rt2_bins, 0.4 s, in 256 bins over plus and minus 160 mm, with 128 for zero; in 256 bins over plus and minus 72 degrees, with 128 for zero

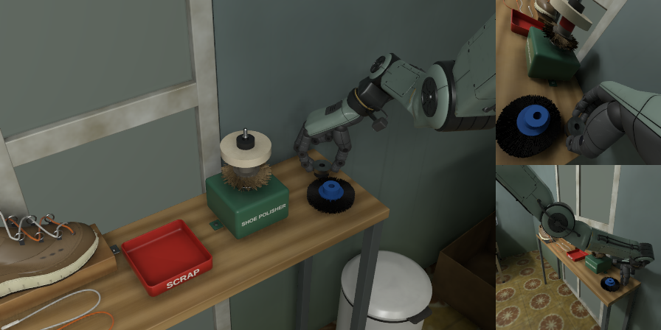R 642 -197 32, 0 0 -100, 75 66 0, 37, tips 19 27 149, 31 84 150, 8 84 150, -13 51 67. Camera -111 525 827, 65 -45 -61, -58 -82 -2

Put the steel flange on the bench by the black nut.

0 128 128 128 128 128 128 147 128 123 128 128 133 128 128 133 128 128 127 131
